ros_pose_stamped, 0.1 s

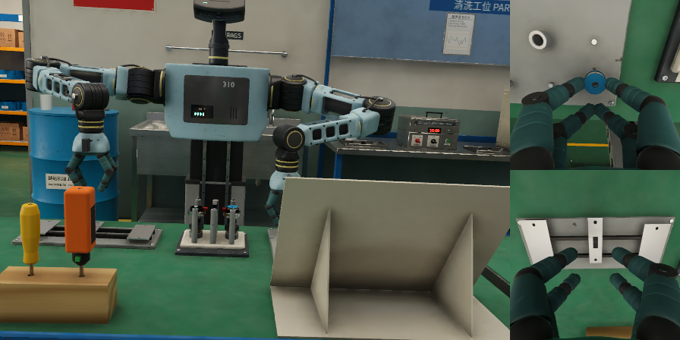R 389 -293 126, 0 0 -100, 0 100 0, 39, tips 18 -28 131, 19 27 131, -19 27 131, -19 -27 131. L 345 201 42, 0 0 -100, 3 -100 0, 21, tips 18 19 131, 19 -19 131, -19 -6 130, -19 6 130. Base. Camera 1563 62 415, -98 4 -19, 4 100 5
right_pose: {position: {x: 0.3889, y: -0.2932, z: 0.1258}, orientation: {x: -0.002, y: -1.000, z: -0.001, w: 0.000}}
right_gripper: {position: 0.0387}
right_thumb: {thumb_x: 0.0185, thumb_y: -0.0276, thumb_z: 0.1307}
right_index: {index_x: 0.0186, index_y: 0.0273, index_z: 0.1308}
right_middle: {middle_x: -0.0186, middle_y: 0.0271, middle_z: 0.1307}
right_ring: {ring_x: -0.0186, ring_y: -0.0270, ring_z: 0.1306}
left_pose: {position: {x: 0.3449, y: 0.2009, z: 0.0416}, orientation: {x: -1.000, y: -0.015, z: 0.001, w: 0.000}}
left_gripper: {position: 0.0209}
left_thumb: {thumb_x: 0.0184, thumb_y: 0.0185, thumb_z: 0.1308}
left_index: {index_x: 0.0186, index_y: -0.0186, index_z: 0.1311}
left_middle: {middle_x: -0.0186, middle_y: -0.0060, middle_z: 0.1301}
left_ring: {ring_x: -0.0186, ring_y: 0.0059, ring_z: 0.1304}
base: {forward: 0.0000, left: 0.0000, turn_left: 0.000}

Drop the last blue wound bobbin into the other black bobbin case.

right_pose: {position: {x: 0.3886, y: -0.2930, z: 0.1260}, orientation: {x: -0.002, y: -1.000, z: -0.002, w: 0.000}}
right_gripper: {position: 0.0392}
right_thumb: {thumb_x: 0.0185, thumb_y: -0.0280, thumb_z: 0.1306}
right_index: {index_x: 0.0186, index_y: 0.0280, index_z: 0.1306}
right_middle: {middle_x: -0.0186, middle_y: 0.0278, middle_z: 0.1306}
left_pose: {position: {x: 0.3458, y: 0.1976, z: 0.0455}, orientation: {x: -1.000, y: -0.021, z: 0.001, w: 0.000}}
left_gripper: {position: 0.0061}
left_thumb: {thumb_x: 0.0184, thumb_y: 0.0120, thumb_z: 0.1290}
left_index: {index_x: 0.0186, index_y: -0.0079, index_z: 0.1279}
left_middle: {middle_x: -0.0186, middle_y: 0.0017, middle_z: 0.1263}
left_ring: {ring_x: -0.0186, ring_y: -0.0026, ring_z: 0.1267}
base: {forward: -0.0001, left: -0.0001, turn_left: 0.000}
